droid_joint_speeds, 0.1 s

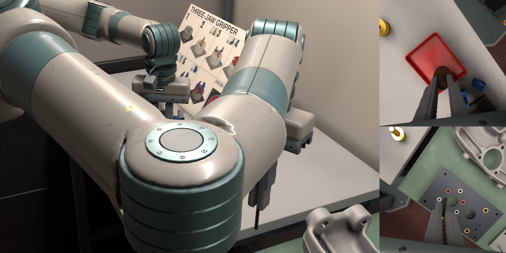R joints 105 96 -103 133 -89 93 -159, 349 -493 238, 0 0 -100, 29 -96 0, 4. L joints 66 9 -84 110 68 -100 146, 451 -61 103, 0 1 -100, -74 67 1, 18. Torso joints 836. Base. Camera -148 -961 735, 53 70 -48, 80 -60 1

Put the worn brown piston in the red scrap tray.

[0.00, 0.00, 0.00, 0.00, 0.00, 0.00, 0.00, 1.00, 0.04, 0.00, -0.04, 0.00, 0.03, 0.04, 0.02, 1.00, -0.002, 0.000, 0.000, 0.00]
